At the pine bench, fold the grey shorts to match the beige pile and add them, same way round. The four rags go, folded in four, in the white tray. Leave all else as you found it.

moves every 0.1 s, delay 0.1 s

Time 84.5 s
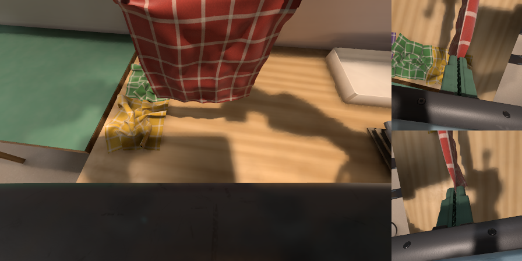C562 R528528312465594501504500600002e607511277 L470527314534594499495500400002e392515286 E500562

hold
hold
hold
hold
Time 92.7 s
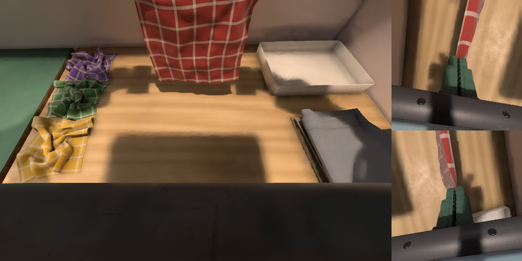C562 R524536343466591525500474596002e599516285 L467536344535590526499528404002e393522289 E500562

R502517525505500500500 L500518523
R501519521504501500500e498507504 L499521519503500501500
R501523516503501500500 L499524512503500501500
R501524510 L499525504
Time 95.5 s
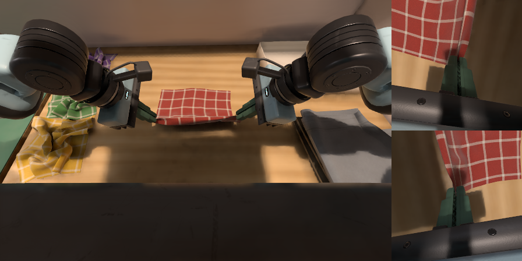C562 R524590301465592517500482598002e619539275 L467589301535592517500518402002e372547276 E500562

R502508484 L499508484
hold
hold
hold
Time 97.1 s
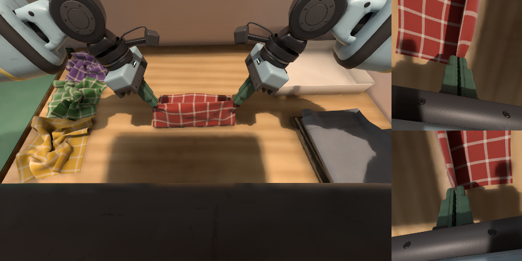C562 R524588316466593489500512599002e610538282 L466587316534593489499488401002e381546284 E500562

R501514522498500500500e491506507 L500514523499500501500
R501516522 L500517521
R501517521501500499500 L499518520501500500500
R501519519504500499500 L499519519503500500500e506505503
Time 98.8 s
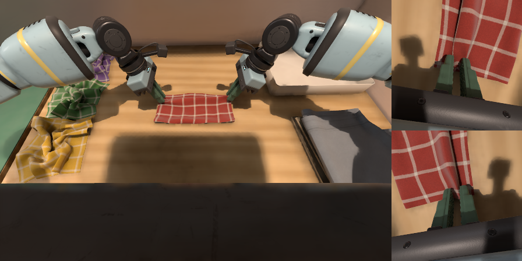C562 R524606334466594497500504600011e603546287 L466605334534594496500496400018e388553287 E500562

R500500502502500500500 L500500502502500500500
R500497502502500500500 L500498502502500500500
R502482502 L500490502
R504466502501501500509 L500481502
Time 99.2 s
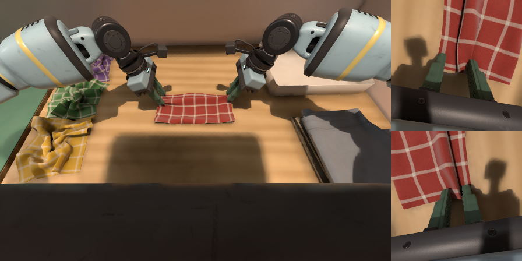C562 R524605334466594499500501600025e604546287 L466605334534594499500499400033e387553287 E500562

R503464501500505500500e503480498 L499476502
R501470501500509500500 L498476501
R500478500500513500500 L495477500500499501500
R500483499500515500505 L493478499500498501500
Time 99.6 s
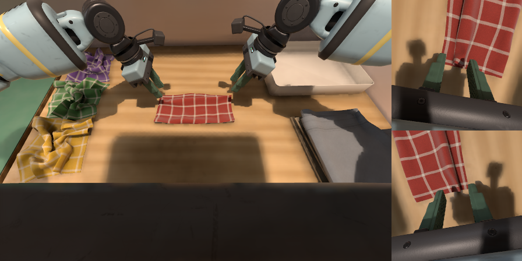C562 R525592335466594503507500600034e605540286 L466596335535594500500500400033e387550288 E500562

R499485498499516500500 L490479498500497501500
R498487498499516500500 L487482495500496501500
R498489497500516500500 L484484493500496501500
R498489496500517500505 L483486491500496501500
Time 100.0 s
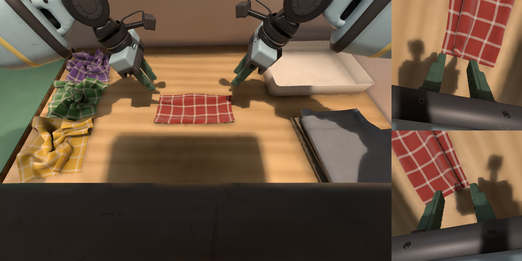C562 R525585335467594510530500595039e606536285 L461587334533594501504500400033e384545286 E500562

R498490496500517500500e500488498 L481488490500497501500e483491487
R497492495500516500500 L481490489500497501500
R496494495500516500500 L481492489499497501500
R496495495499516500504 L481492489499497500500
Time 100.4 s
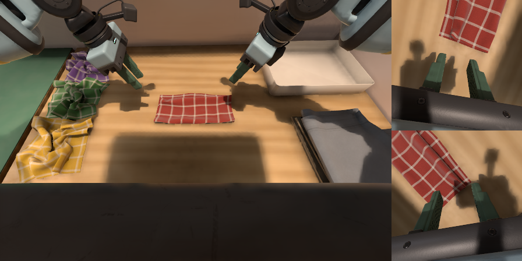C562 R524581333471594519553500585044e607531284 L453581330532595503509500400033e377542281 E500562

R496497495499516500500 L480494488500498500500
R495497495500516500500 L480495487500498501500
R494498495500517500500 L480495487499498501500
R492500495500517500504 L480496488499498501500
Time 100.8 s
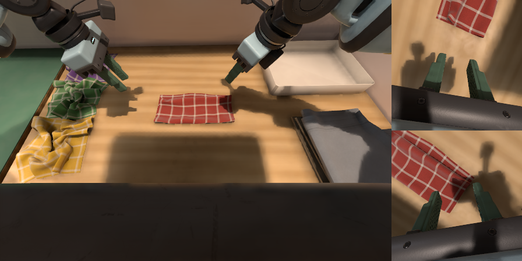C562 R522579331477594526574500567048e605528285 L444578324531595504514500401033e369541272 E500562

R488501494499516500500 L480497488500498500500
R482500494499516500500e480490510 L480498487500498500500
R477500494500516500500 L480498487500498501500
R475500493500516500503 L480498487500498501500
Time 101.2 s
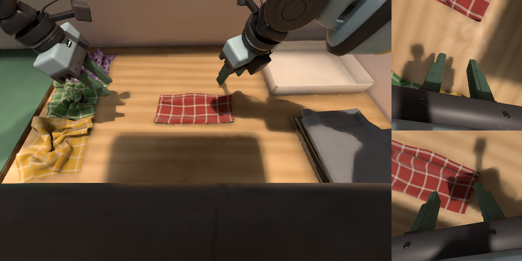C562 R516579328484594530588500547052e597525289 L435577318530595505517500401033e363541264 E500562

R473500492500517500500 L480499487
R473500493500516500500 L481500488499498500500
R482500496500509500500 L488500492
hold
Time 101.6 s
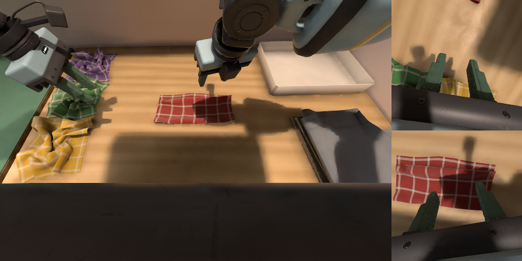C562 R505579325492594533597499525055e585523294 L427577313529595506520500402033e358541257 E500562

hold
R501500500
R501500499 L501500501
R506500500500494500500 L507500504500501500500e503496506
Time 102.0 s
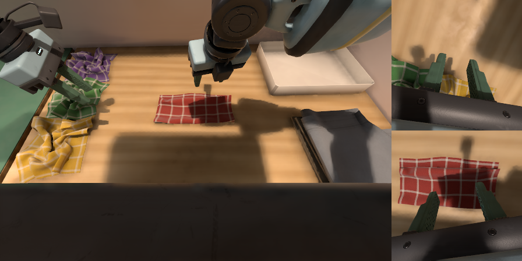C562 R504579325492594534597500525055e585523294 L427577313529595506520500402033e358541257 E500562

R513500500500488500497 L516500507500502500500
R517501501500486500500 L521501508500502500500
R516502501500486500500 L520502508500502500503
R514501501500486500500 L519501508
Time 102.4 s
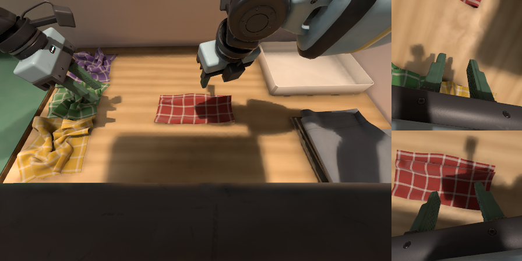C562 R509579325487594532593500538052e591524292 L432577315529595505518500402033e361540262 E500562

R513501500500485500500e519504491 L519501508500502499500
R512502501500485500500e518503491 L520502508500502499500
R512502501500486500497e515504492 L520503508501502499500
R510502501500486500500 L519503509501502500500
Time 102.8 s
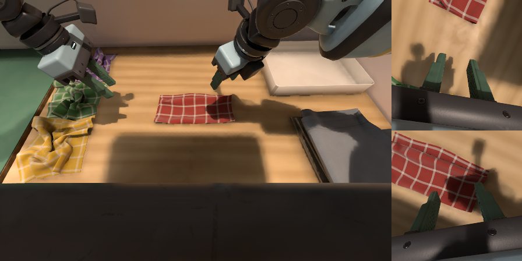C562 R515580326480594528582500557052e599526288 L441577319530595504515499401035e366541269 E500562

R509503502500486500500 L519503509500502500500
R509504503500486500500 L519504508500503499500e513499514
R509504502500485500500 L519505508
R507504502500485500500 L519505508500502499500
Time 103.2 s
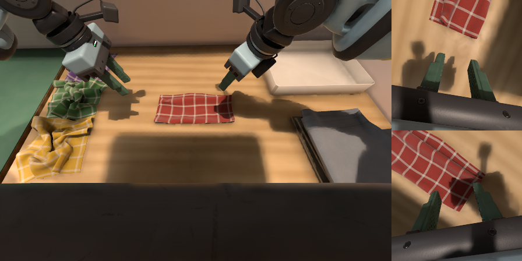C562 R519581326475594523568500573049e604529285 L449579322531595503511500401036e372541276 E500562

R506504503501486500497 L519506508500503499503
R506505503500486500500 L518507509500503499500
R505505503500486500497 L517508509501503499500
R504506503500486500500 L516510509501503499500
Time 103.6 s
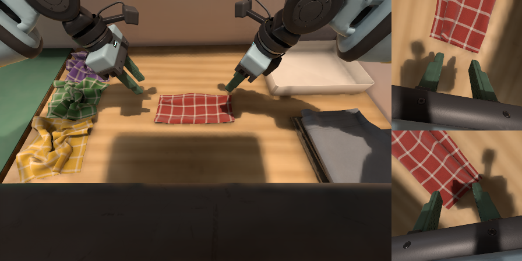C562 R522583327470594516548500588046e608533284 L458582327533595502507499400039e379543282 E500562

R504507503500485500500e502503499 L515511509500504499500
R503507504500485500500 L514513509500504499500
R503507504501486500500 L513514509500504499503
R502508504501486500497 L509517508
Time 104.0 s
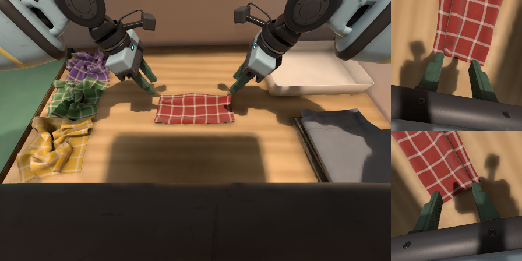C562 R523586329467594510530500595046e608534284 L464586330534594500502500400039e384545286 E500562

R501508504500486500500 L506519507
R500509505500486500500 L503520505
R500512506500486500500 L502520504501499500500e501506500
R499521510500490500500 L500521502e499505499
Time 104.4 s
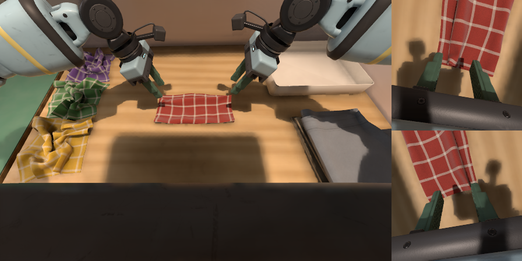C562 R524590331466594502506500600043e606539286 L467596333534594499500499400042e387550288 E500562

R498531512500495500500 L500520501
R498537509 L500521500500499500500
R500536504e496515502 L500520500
R500523500e498507501 L500512500
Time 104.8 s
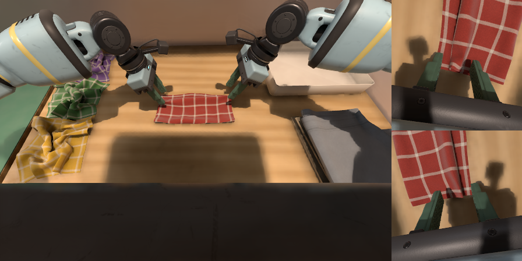C562 R523603334466594499499501600043e603546288 L467604334534594500501500400042e387553287 E500562

L500504500
hold
R500500500500500500489 L500500499500500500490
hold
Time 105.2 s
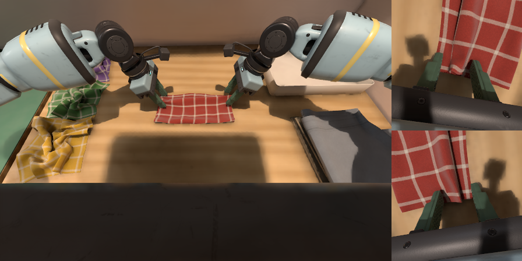C562 R523607334466594499499500600043e603546288 L467606334534594501501500400042e387554287 E500562

R500500500
hold
R500500500501500500489 L500500500500500500489
R500500500
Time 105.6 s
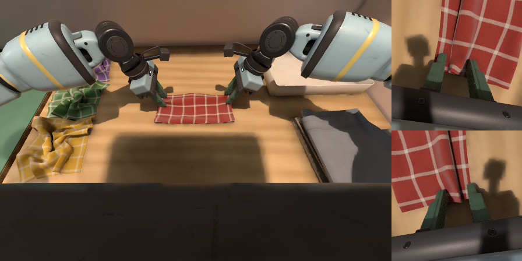C562 R523607334466594499499500600032e603546288 L467606334534594501501500400032e387554287 E500562

R500500500500500500500
hold
R500500500500500500490 L500500500500500500490
hold
